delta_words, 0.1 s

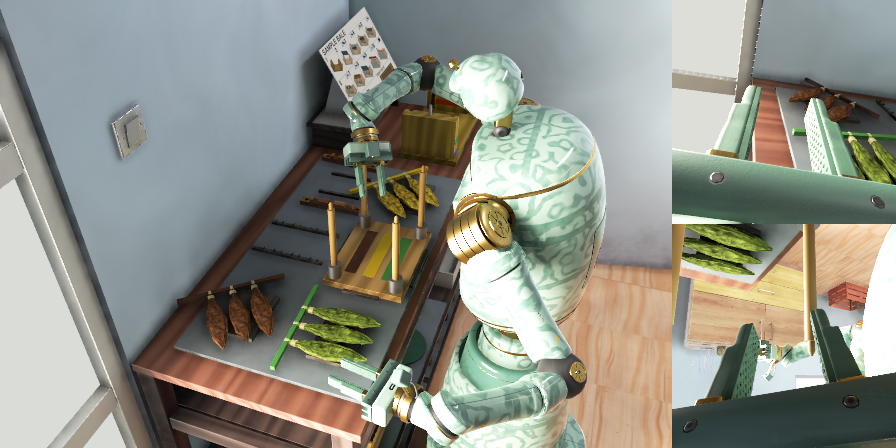R 48 898 1308, 9 68 -72, 94 17 28, 42. L -35 949 791, -86 0 51, 51 0 86, 36. Base. Camera 1156, -3 60 80, 100 5 0

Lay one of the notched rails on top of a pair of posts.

R left 29 away 31 tipaway 6 ccw 4 tipleft 6 L right 0
